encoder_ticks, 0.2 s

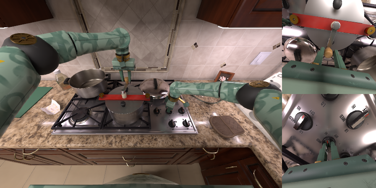R joints 83 28 -113 73 110 -72 7, 513 -201 35, 0 0 -100, -86 51 0, 13. L joints 106 9 -111 55 142 -99 67, 572 90 263, 0 -1 -100, 11 99 -1, 31. Torso joints 466. Base. Head 0 45. Camera 111 1 596, 71 0 -71, 0 -100 0
2997,2372,761,2883,3300,1227,2130,13,3249,2151,788,2678,3664,921,2807,31,466,0,0,2048,2049,2559

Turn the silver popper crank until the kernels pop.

2997,2373,763,2877,3304,1224,2126,0,3276,2198,743,2728,3676,957,3014,31,466,0,0,2048,2049,2559
